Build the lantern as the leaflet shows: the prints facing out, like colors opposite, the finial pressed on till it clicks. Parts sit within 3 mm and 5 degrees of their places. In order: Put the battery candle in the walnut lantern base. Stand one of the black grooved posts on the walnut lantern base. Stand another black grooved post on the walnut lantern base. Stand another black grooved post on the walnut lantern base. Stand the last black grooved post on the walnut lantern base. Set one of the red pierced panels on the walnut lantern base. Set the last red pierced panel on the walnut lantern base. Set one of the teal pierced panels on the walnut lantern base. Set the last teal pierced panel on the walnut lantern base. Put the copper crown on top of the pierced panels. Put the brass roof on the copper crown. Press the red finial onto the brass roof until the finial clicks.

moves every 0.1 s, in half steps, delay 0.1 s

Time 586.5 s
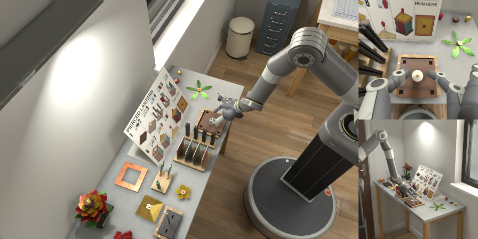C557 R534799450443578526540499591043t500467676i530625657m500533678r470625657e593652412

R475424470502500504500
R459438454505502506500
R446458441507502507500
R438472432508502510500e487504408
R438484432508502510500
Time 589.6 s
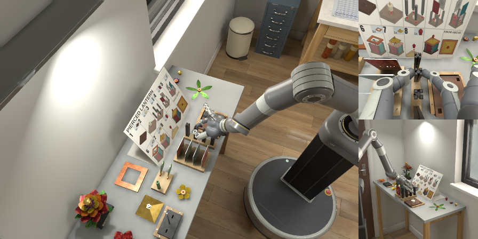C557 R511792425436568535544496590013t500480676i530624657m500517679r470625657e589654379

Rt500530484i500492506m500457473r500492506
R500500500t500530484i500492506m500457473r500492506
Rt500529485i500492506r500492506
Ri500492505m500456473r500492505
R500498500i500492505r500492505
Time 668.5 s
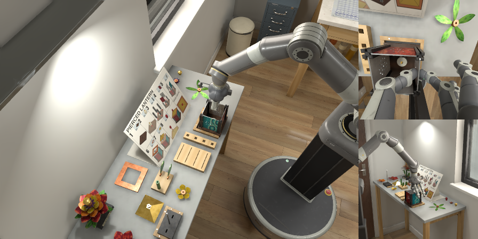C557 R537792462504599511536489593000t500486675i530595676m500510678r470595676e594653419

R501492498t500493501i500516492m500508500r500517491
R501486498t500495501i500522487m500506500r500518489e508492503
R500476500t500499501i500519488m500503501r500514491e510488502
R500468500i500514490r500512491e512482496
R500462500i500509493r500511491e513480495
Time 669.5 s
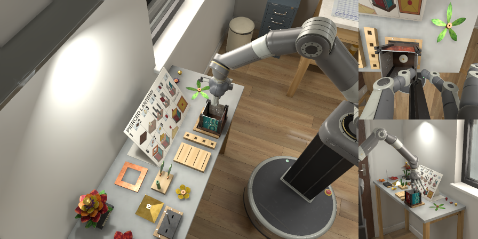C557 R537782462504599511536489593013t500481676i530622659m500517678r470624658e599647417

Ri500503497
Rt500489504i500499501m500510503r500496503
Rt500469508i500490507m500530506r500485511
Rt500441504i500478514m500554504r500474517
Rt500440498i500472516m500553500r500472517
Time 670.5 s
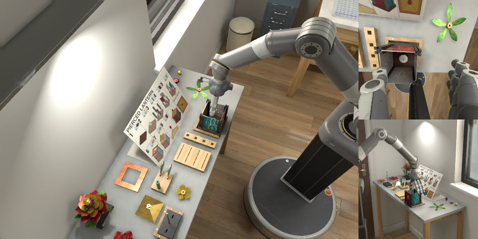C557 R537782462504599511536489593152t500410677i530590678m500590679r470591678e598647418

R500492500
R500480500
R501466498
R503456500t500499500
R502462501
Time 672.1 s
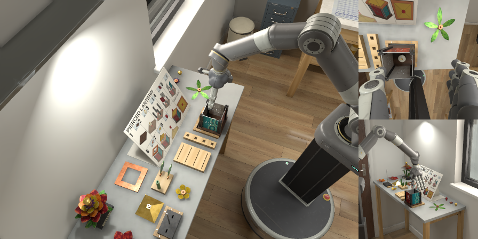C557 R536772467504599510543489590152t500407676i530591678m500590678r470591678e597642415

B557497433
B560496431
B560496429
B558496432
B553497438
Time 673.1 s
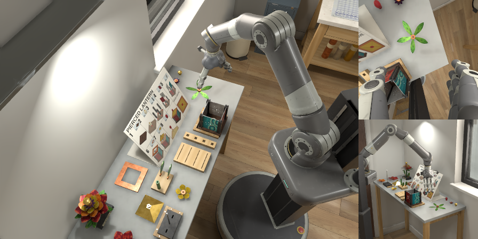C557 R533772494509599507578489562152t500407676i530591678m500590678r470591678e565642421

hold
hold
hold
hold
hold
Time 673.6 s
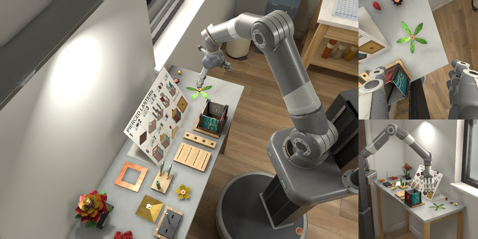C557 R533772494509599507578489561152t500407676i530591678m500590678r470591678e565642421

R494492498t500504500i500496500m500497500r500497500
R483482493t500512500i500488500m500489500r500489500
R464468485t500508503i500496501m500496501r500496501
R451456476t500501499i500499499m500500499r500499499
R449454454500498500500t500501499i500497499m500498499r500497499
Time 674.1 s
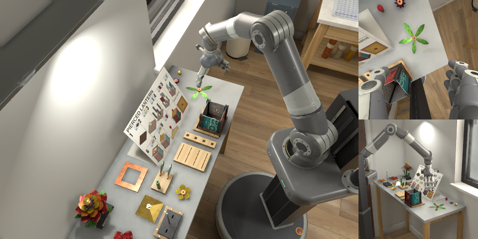C557 R529768493509599507578489561143t500416677i530582679m500582679r470583679e564641419

R455460432500496500500i500496499m500497499r500497499
R465468410499494502500t500503499i500496500m500496499r500496500
R473474398497494500500t500504501i500497501m500498500r500497501
R477476396497494500500t500517504i500489502m500491502r500490502
R477476396497492500500t500503501i500497501m500497501r500498501e522464447
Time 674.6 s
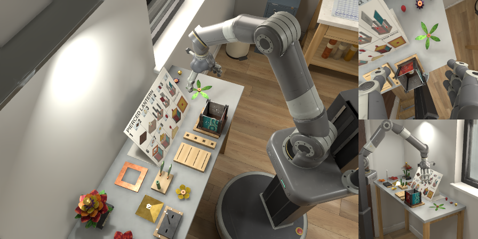C557 R517758473507599507576490564139t500418676i530579678m500580678r470580678e564633405

R477476394497492500500t500512502i500494501m500492501r500493501e524468451
R477476396497494500500t500493498i500506499m500503499r500504499
R476478395497494500500t500494498
R473480396497492500500
R470484396497492500500
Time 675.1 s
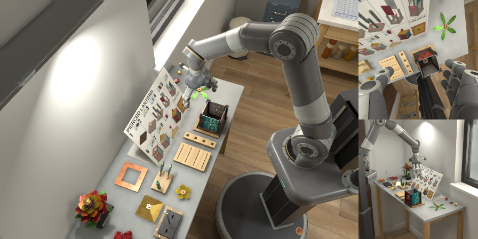C557 R511751443506600507572491569131t500422678i530577679m500577679r470577679e570624390

R467488397497492500500
R461496399497492500500
R457504401497492500500
R451510402497490500500
R446516406496490502500
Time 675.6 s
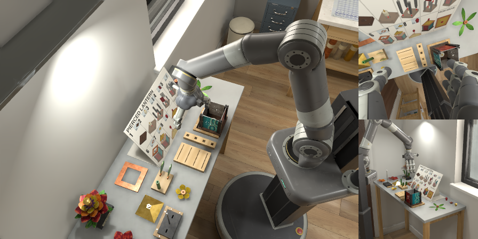C557 R500749415505600506566493575135t500419676i530579678m500578678r470578679e570621380

R443524411496490502500e464516492
R438532418499488502500e455522495
R435538423499488502500e445528491
R432544426496488502500
R431550432496488502500
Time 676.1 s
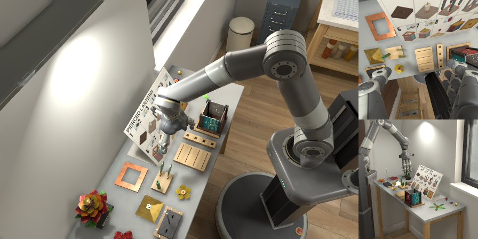C557 R484756391504600505558494581136t500419676i530579678m500578678r470578679e559627377

R428554440499488502500
R427558444499488502500
R427560447498490503500
R426562448498490503500
R425562450498488503500
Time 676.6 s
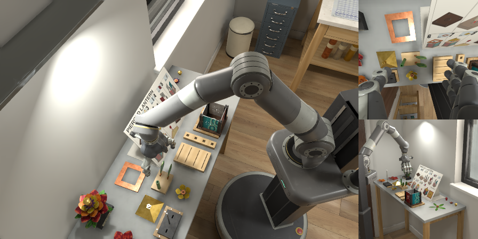C557 R464772374503600503549496587136t500419676i530579678m500578678r470578679e539641372

R425562450498488503500
R426562448498488503500e444578485
R427562451499488504500e447584485
R426562456499488504500
R433560473498490503500
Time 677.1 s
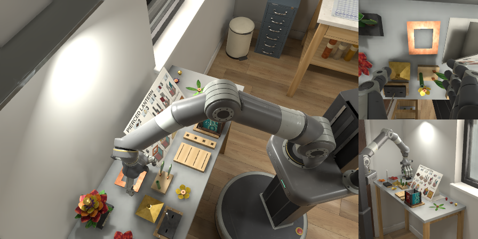C557 R443789359502600502538498592136t500419676i530579678m500578678r470578679e522663367

R444558500498492503500
R458556539
R472554568
R482546578
R488536570
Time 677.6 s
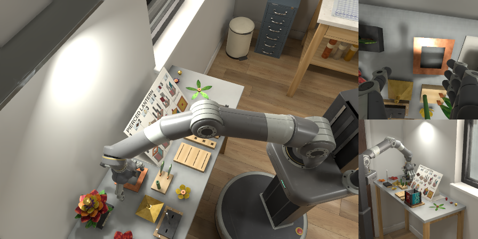C557 R430805363501600501533499594136t500419676i530579678m500578678r470578679e513685368

R492526546
R498520523
R499512509
R500504503
hold
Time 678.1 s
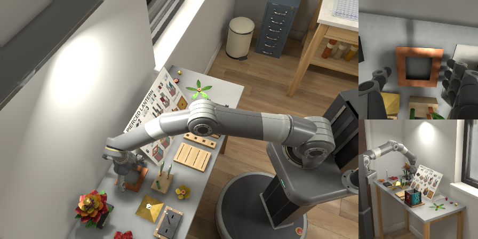C557 R428813373500600501533499594136t500419676i530579678m500578678r470578679e512692374

hold
hold
hold
R502504501
R503510500
R503512500
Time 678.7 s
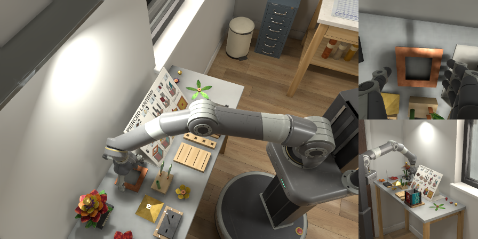C557 R428813373500600501533499594136t500419676i530579678m500578678r470578679e512692374

R503510500
R503510500
R501510498
R500510500
R500512500
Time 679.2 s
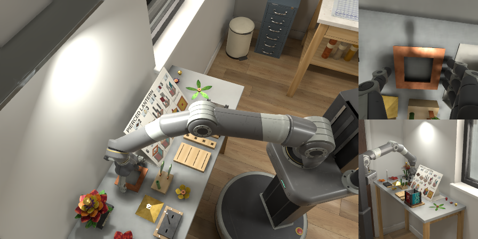C557 R429816373500600501533499594136t500419676i530579678m500578678r470578679e512693373

R500512500
R500508500
hold
hold
Rt500505500i500496500m500496500r500496500
Rt500512500i500489500m500489500r500489500
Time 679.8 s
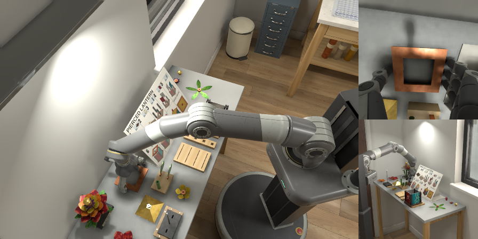C557 R429818373500600501533499594136t500419676i530579678m500578678r470578679e511695373

Ri500489500m500489500
Ri500491500m500496500r500491500
Rt500499501i500500501r500501500
Rt500507502i500497501m500497501r500498501
Rt500516503i500494501m500493501r500494501
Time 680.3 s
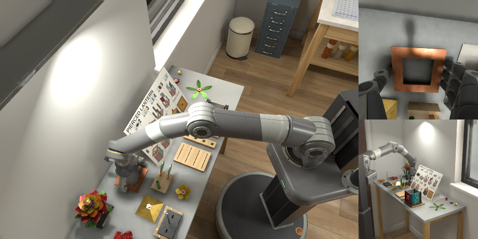C557 R429818373500600501533499594124t500424676i530571678m500571678r470571678e511695373

Rt500518502i500492501m500492501r500492501
Rt500519502i500489501m500489501r500489501
Rt500519501
hold
Rm500489501
hold
R500498500
R501488498
R499474494
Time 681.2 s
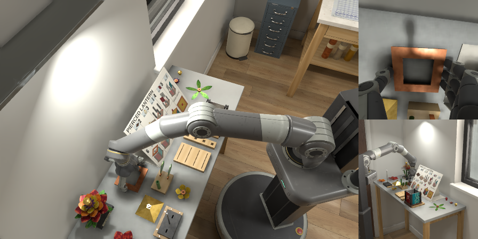C557 R429818373500600501533499594120t500426676i530570679m500570678r470570679e512695374

R496452485
R496432475e507458493
R491412467
R492402463
R494400459
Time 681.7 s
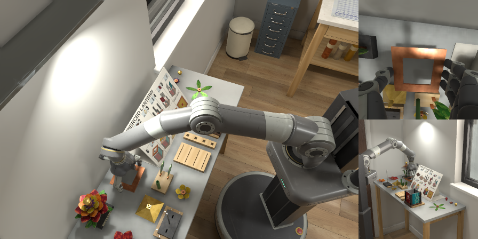C557 R427800367500600501533499594120t500426676i530570679m500570678r470570679e513685371

R499400463
R515400471
R535406481
R561422494501502498500
R581442510e556406517
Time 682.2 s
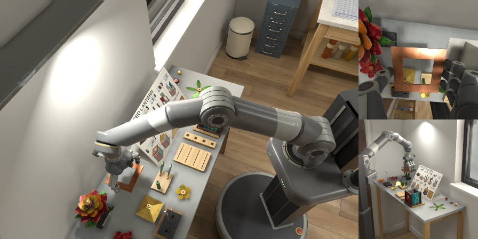C557 R432774359499600501533499594120t500426676i530570679m500570678r470570679e520666366

R594462522
R600476531
R603484531
R603486531500502497500
R602488535
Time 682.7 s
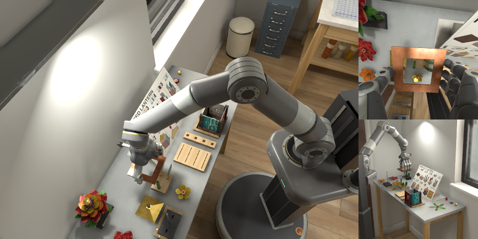C557 R459766366500600501534499594120t500426676i530570679m500570678r470570679e538642371

R601490541
R599492547
R594492554501502498500
R588496559e559468524
R583500566e552474527
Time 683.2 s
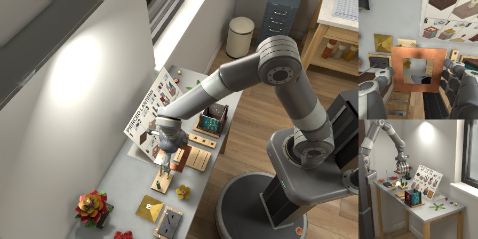C557 R486763378500600501535499594120t500426676i530570679m500570678r470570679e556627374

R578502574498502499500
R571504579
R565506585
R560510588501502498500
R552512593
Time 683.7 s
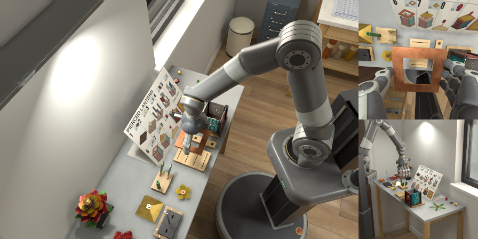C557 R506765400499600501536500593120t500426676i530570679m500570678r470570679e569622381

R548514595501502498500
R544516597
R543516599
R542514597501502498500
R542516597
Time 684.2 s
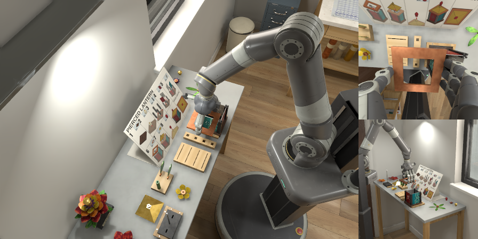C557 R519769426500600501537499593120t500426676i530570679m500570678r470570679e572623391

R540516596502502501500e508516552
R539516591
R535514576
R527518553
R520532521501502498500
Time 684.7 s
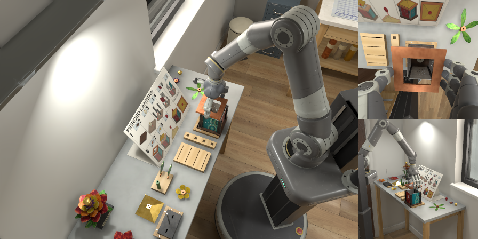C557 R530774450500600501538499592120t500426676i530570679m500570678r470570679e573627404

R516542499
R509538491
R505524493
R502512497
hold
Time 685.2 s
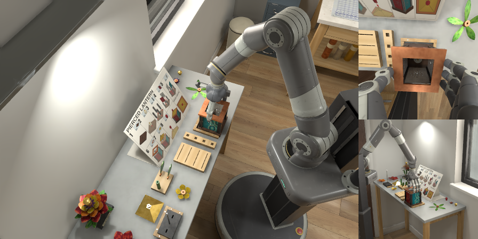C557 R533783450501600501539499592120t500426676i530570679m500570678r470570679e570631409

hold
hold
R501498498
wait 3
R500502500
R502506501499498502500
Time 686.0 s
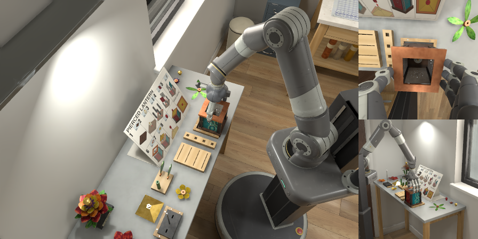C557 R533783450501600501539499592120t500426676i530570679m500570678r470570679e570632409

R503508500
R503510500
R501510498
R500510500
R500510500
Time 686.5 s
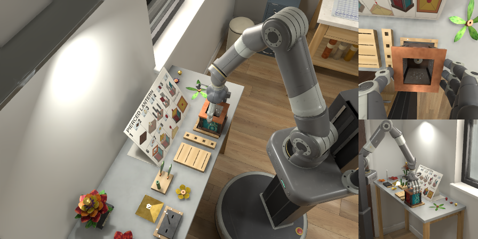C557 R533786450500600501538499592120t500426676i530570679m500570678r470570679e569633411

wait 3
Rt500514502i500493501m500492501r500492501
R500498500t500505500i500497500m500497500r500497500
Rt500499500i500501500m500501500r500501500
Rt500498500i500502500m500502500r500502500
Rt500497500i500504500m500504500r500504500
Rt500496500i500505500m500504500r500505500
R500494500t500495500i500505500m500506500r500505500
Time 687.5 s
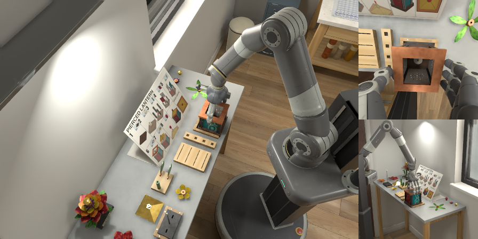C557 R533786450500600501538499592127t500423676i530573678m500573678r470573678e569633412

R500486500t500497500i500504500r500504500
R501476498
R501468498
R500462500
R500464500
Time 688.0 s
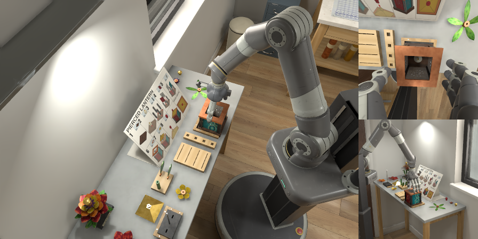C557 R533780450500600501538499592135t500419676i530578679m500578678r470578678e571631409

R500478500
hold
hold
Ri500501500r500501500
Rt500498500i500508498m500502500r500508498
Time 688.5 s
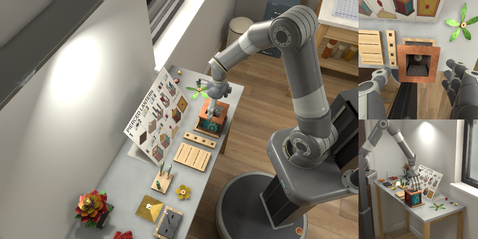C557 R533777450500600501538499592135t500419676i530578679m500578678r470578678e573628406

Rt500494501i500518495m500506500r500519495
Rt500491500i500534487m500510500r500534487
Rt500494501i500533485m500510500r500533485
Rt500494500i500526486r500525486
R500498500
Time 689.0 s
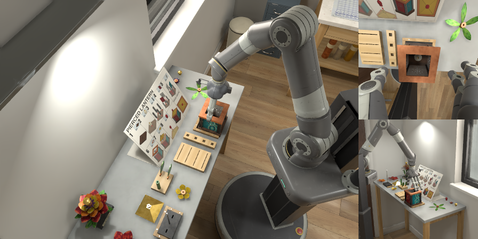C557 R533777450500600501538499592152t500411676i530612666m500589678r470612666e573628406

Ri500508494r500508494
Ri500505496r500506495
Rt500504500m500496500
R497494493t500512500m500488500r500502498
R491488484
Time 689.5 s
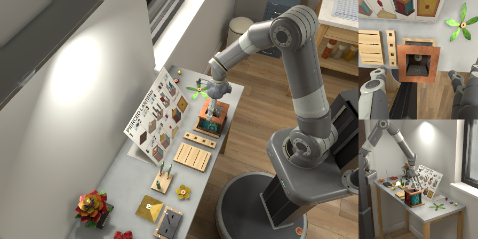C557 R533776450500600501538499592152t500410677i530625657m500588679r470624657e573628406

R480482466502496501500t500509499m500490499
R466482447500492503500t500508499m500490499e506486475
R455492432501480506500t500507499m500489500
R447502422501470508500t500506499m500488500
R442506415500466510500t500507499m500487500
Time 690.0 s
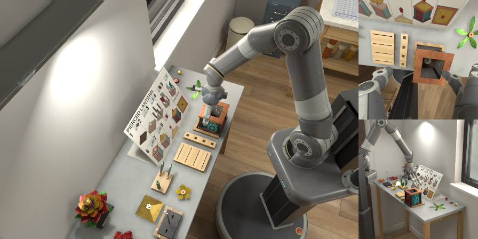C557 R525773437497600502528499596122t500425676i530625657m500570678r470624657e574625400

R440506414499464512500t500507500m500488500
R443508414499462512500t500508500m500488500
R442508415500464510500t500508500m500488500
R442510415500464510500t500509500m500488500
R440510414499464512500t500509500m500488500
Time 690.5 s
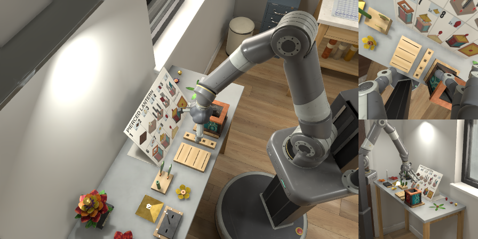C557 R508775414487599500493499600094t500434676i530625657m500551678r470624657e570625395

R443510414498464513500t500510500m500488500
R445512415496464512500t500510500m500488500
R445514415498464510500t500510500m500495500
R442514415498464510500t500509500m500495500e468524511
R444516417495464511500t500512500m500496500e466528518
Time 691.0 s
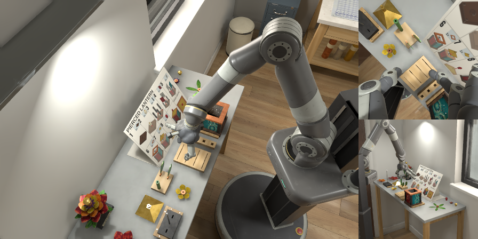C557 R492778389479597492459498591067t500447676i530625657m500537678r470624657e562628393

R445516418493464510500t500512500e461530517
R445518415493464510500t500512500e457534516
R446520416493466510500t500502499m500495499e456540518
R446522416493466510500t500511498i500497503m500480495r500497503e453544518
R446520416493464510500t500502500i500499500m500498500r500501500
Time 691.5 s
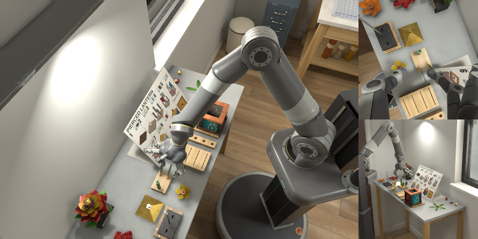C557 R476783366475595479431498572048t500459676i530625657m500531678r470624657e551637397

R446522416493464510500t500513498i500498502m500486496r500496503
R446524416493466510500t500501501i500502498m500511503r500501499
R449530420494470508500m500509502
R453540428494476508500
R464548440497486505500i500502498
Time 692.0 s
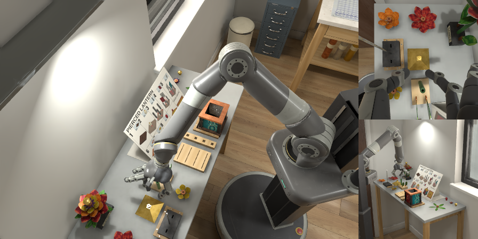C557 R461791342477591466412495546041t500466676i530623659m500530678r470624658e536652398

R475552458
R487540476
R494526491
R497512500
hold
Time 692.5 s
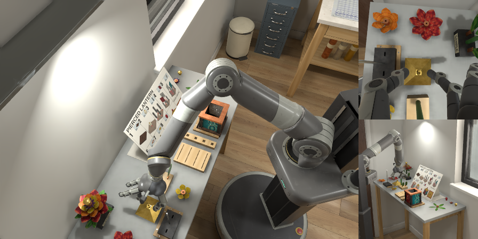C557 R456801334477591465410494543044t500465676i530623659m500533678r470624657e526664394

hold
hold
hold
R496506502t500505500i500502498m500495500
R494512505
R495524504t500505500m500495500
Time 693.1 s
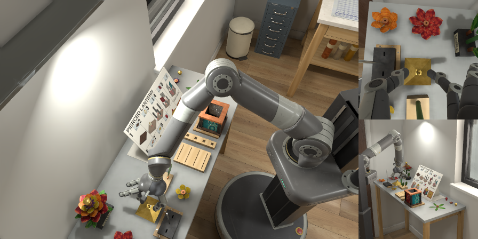C557 R455802334477591465410494543043t500465676i530622659m500532678r470624657e526664394

R498532503t500505500m500495500
R500528500t500505500m500495500
R500518500t500505500m500495500
Rt500505500m500495500
R502502501t500505500m500495500
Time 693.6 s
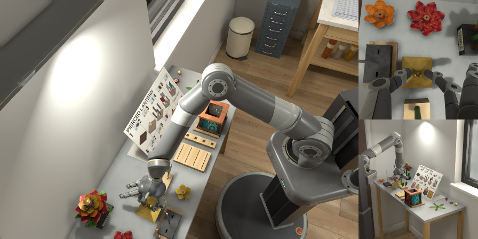C557 R455809335477591464410494543028t500473676i530622660m500524678r470624657e523670394

Rt500505500m500495500
R500500500t500505500m500495500
Rt500505500m500495500
Rt500505500m500495500
Rt500505500m500499500
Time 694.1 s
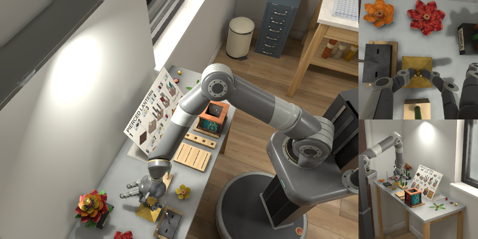C557 R455809335477591465410494543015t500480676i530622660m500518678r470624657e523670394

Rt500510496i500501499m500483493r500497502
Rt500521490i500498502m500466482r500493506
Rt500529484i500494505m500454470r500492506
Ri500492506m500455471r500492506
Rt500529484i500491506m500454471r500492506
Rt500528485i500493505r500492505
